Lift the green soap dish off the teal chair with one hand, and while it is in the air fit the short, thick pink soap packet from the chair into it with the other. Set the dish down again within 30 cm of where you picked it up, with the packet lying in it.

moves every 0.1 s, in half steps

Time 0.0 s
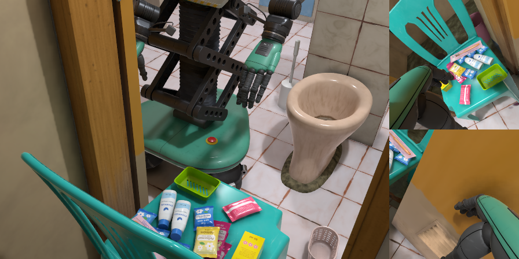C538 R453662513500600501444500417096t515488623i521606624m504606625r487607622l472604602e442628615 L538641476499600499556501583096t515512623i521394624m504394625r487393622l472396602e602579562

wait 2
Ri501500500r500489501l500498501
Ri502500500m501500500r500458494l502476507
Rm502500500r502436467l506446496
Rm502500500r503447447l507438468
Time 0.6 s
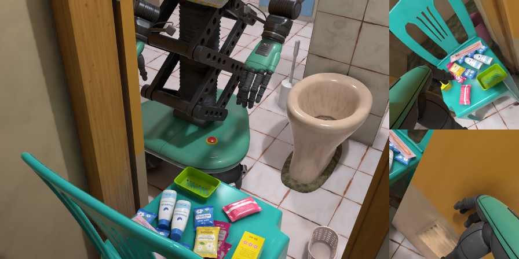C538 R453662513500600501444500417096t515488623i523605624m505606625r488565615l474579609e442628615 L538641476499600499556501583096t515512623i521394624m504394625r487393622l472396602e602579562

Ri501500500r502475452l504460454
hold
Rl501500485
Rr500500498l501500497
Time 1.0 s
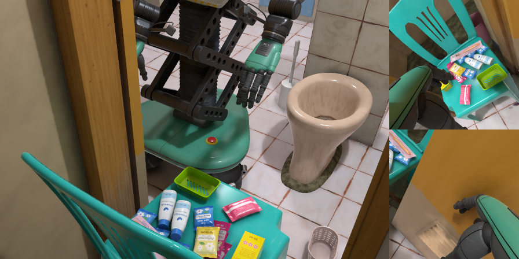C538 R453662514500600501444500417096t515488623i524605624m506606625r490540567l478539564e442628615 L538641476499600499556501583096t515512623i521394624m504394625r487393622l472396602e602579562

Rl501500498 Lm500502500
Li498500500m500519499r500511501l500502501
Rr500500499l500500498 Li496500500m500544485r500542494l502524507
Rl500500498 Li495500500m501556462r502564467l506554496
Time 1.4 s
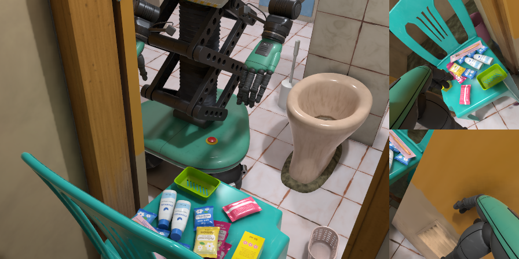C538 R453662514500600501444500417096t515488623i524605624m506606625r490540567l479539562e442628615 L538641476499600499556501583093t515512623i519394624m504414623r487408622l472401605e602579562

Li496500500m502543456r503553448l507562468
Lm502520467r502525452l504540454
Lm501505486l502513464
Lm501501493
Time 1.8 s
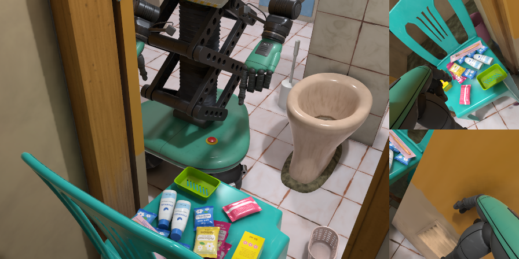C538 R453662514500600501444500417096t515488623i524605624m506606625r490540566l478539560e442628615 L538641476499600499556501583072t515512623i515395624m506457579r490460569l478462566e602579562

Ri500498501 Li500503501m500500495r500500497l501499493
R507500495t500505501i500495501m500495500e493500493 L503504496500496502500t500494501i500511501
R516502488498500498500e482502481 L503510490501492506500t500489501i500516501e489522508
R528504476495500493500t500504501m500495500e490504474 L507518481501484510500t500488501e478542515
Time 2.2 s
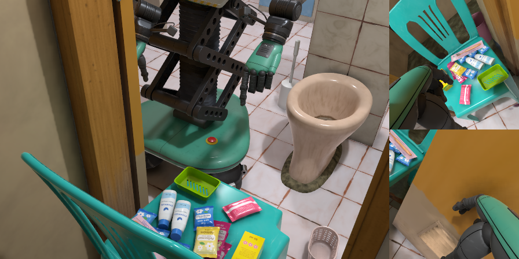C538 R455663512500600500444500417095t515492624i524601626m506603625r490540566l478539560e440628614 L538642475497600500553502585061t515507624i515405625m506457574r490460566l479461560e601581562

R539506465493500491500t500506501i500498500m500499500l501500499e510504469 L512526473502476516500t500492500e473550516
R551506455493500489500t500501500i501500500m500499500e527504465 L513532467501472520500t500494500
R560508450492500487500i500501500e534502460 L515534466501470520500t500497500i500502500
R564508447490500486500i500501500e534500460 L515536464501468520500t500497500i499500500
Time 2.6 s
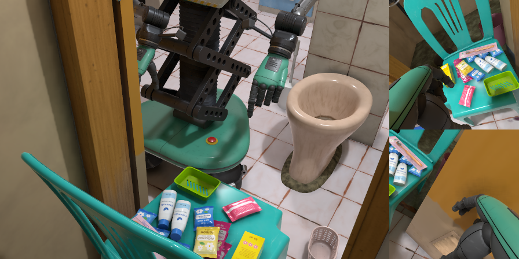C538 R463664505507600496444501417090t515495624i524600625m506601625r490540566l479539560e445629606 L540648469486599499538506592049t515498624i515411625m506457574r490460566l479461559e596590565

R562508446490500486500e532498460 L513536464501468520500
R562508446492500487500e519496454 L513536465501470520500
R564508447492500487500e500494443 L515534466501470520500e476532497
R564510447490500486500e487492437 L515536466501468520500e474534496
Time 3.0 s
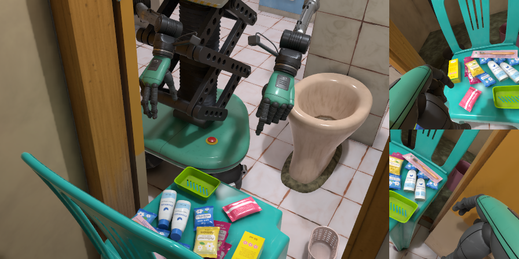C538 R477666493516598490444501417092t515494624i524600625m506601625r490540566l479539559e449628595 L542656461471596496515509599047t515496624i515411625m506457574r490460566l479461559e590599564

R562510448490498486500e485490435 L513536465501468520500
R556510445490498484500e487488436 L513536465501468520500
R551510439487500480500e485482437 L513534465501468520500
R535514436485500478500e478480442 L513536465501468520500
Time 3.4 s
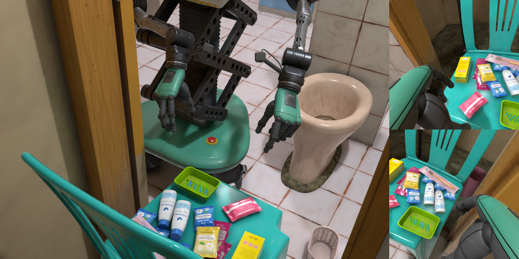C538 R492669478528594481444500417092t515494624i524600625m506601625r490540566l479539559e446625581 L545664453456589488487507599047t515496624i515411625m506457574r490460566l479461559e583608563

R519514440483500475500e471480449 L513536467501468520500
R506512446485500478500e467484459 L513536467501470520500
R494510455487500480500e470484467 L512532469501472518500
R493508467488500482500e475488478 L510526475500476516500
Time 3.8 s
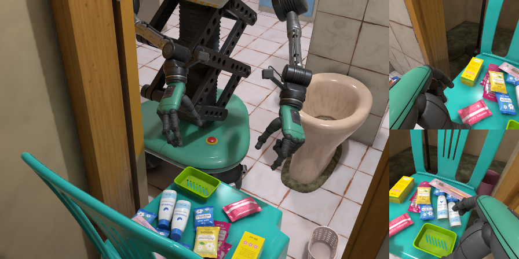C538 R495671466542586471444500417092t515494624i524600625m506601625r490540566l479539559e441621572 L547672445447582478465502594047t515496624i515411625m506457574r490460566l479461559e574616561

R493504477492500487500e482490485 L507518483501482510500
R493502489e489496490 L505510491501490506500
R497500495498500498500 L501502496500496502500
L500500500
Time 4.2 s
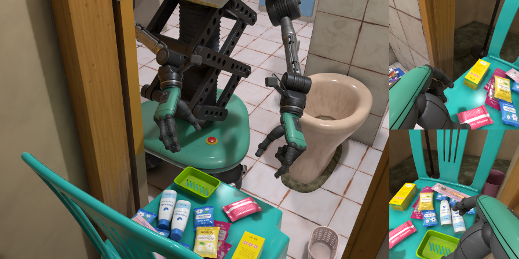C538 R494671463547582468444500417092t515494624i524600625m506601625r490540566l479539559e438620570 L548674442444579474457499590047t515496624i515411625m506457574r490460566l479461559e570618559

hold
hold
hold
R500500500 L500502500
R502512502e482504485 L502512502e502508500
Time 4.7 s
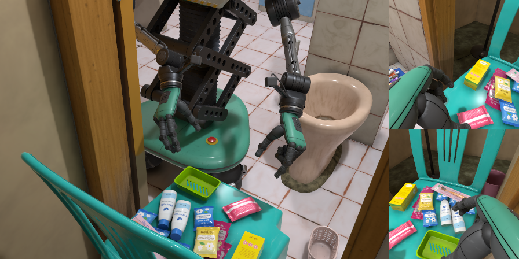C538 R494671463547582468444500417092t515494624i524600625m506601625r490540566l479539559e438620570 L548675442444579473457500590047t515496624i515411625m506457574r490460566l479461559e569618560

R502532502502500498500e462516468 L502530502e502524500
R500552502e455532461 L502548502502500498500e502538498
R500556500e459538462 L500556500e501544496
R500554502e471546474 L500552500e501542496
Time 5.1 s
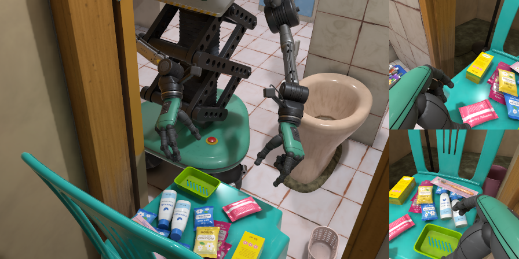C538 R494681463548582468443501418092t515494624i524600625m506601625r490540566l479539559e430625563 L549684443445580474457499590047t515496624i515411625m506457574r490460566l479461559e570625559

R502544502e482554487 L500544500e502540498
R502538500e487560492 L500538500e502540498
R500536498e487562492 L500538500e502540500
R498534498e485562492 L498536500e502540500
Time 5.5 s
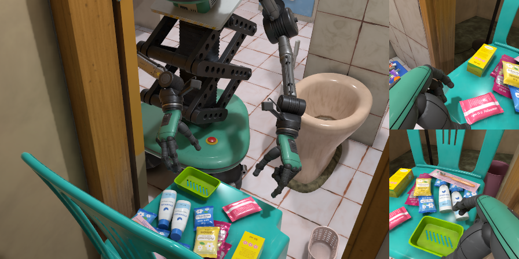C538 R494691463548582469444501417092t515494624i524600625m506601625r490540566l479539559e427638560 L549694443445579474457499590047t515496624i515411625m506457574r490460566l479461559e570634559

R496526498e483560492 L498526498e504536500
R496508496498500502500e485542492 L498508496498500502500e504526502
R498496496
hold
